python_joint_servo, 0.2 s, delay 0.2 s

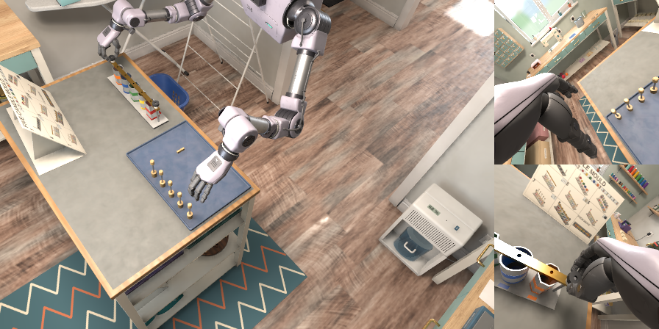R joints 11 33 93 32 -66 2, 537 -469 132, 1 0 -100, 100 -1 1, 22, tips 15 28 124, 22 65 126, 5 65 126, -12 43 56, -28 40 51. L joints 32 28 98 28 -92 4, 592 425 293, 0 0 -100, -100 0 0, 96, tips 15 12 123, 26 -105 124, 5 -106 125, -16 -106 122, -40 -102 103. Torso joints 784. Base. Camera 930 944 1292, -40 -42 -82, -80 59 9
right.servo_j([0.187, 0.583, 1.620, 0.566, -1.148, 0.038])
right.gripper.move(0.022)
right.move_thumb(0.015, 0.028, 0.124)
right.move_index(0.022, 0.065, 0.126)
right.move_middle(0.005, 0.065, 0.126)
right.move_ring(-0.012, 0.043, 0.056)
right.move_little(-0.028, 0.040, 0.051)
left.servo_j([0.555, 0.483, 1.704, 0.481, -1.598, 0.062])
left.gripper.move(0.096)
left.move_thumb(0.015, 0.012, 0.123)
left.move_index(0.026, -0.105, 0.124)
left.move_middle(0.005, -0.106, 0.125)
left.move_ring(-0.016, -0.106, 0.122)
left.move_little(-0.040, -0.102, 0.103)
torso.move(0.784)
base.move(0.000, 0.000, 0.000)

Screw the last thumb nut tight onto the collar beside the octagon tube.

right.servo_j([0.194, 0.501, 1.630, 0.300, -1.209, 0.338])
right.gripper.move(0.006)
right.move_thumb(0.022, 0.054, 0.115)
right.move_index(0.021, 0.052, 0.122)
right.move_middle(0.005, 0.052, 0.120)
right.move_ring(-0.012, 0.042, 0.056)
right.move_little(-0.027, 0.040, 0.051)
left.servo_j([0.553, 0.482, 1.706, 0.480, -1.598, 0.063])
